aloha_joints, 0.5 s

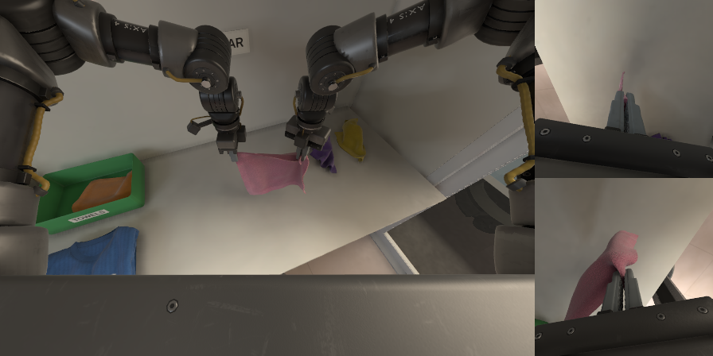R joints 119 10 -125 106 -55 20 35, 497 -109 317, 0 0 -100, -53 -85 0, 5. L joints 111 14 -112 105 -69 15 91, 496 104 315, 0 0 -100, 100 0 0, 3. Torso joints 843. Base. Head 0 56. Camera 122 0 747, 56 0 -83, 0 -100 0
[1.934, 0.237, -1.950, 1.832, -1.200, 0.270, 1.581, 0.03, 2.071, 0.183, -2.176, 1.857, -0.956, 0.341, 0.617, 0.04, 0.843, 0.000, 0.000, 0.000, -0.001, 0.977]

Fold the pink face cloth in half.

[1.927, 0.275, -1.927, 1.932, -1.208, 0.281, 1.638, 0.00, 2.049, 0.175, -2.112, 1.918, -1.009, 0.348, 0.996, 0.04, 0.844, 0.000, 0.000, 0.000, 0.000, 0.976]
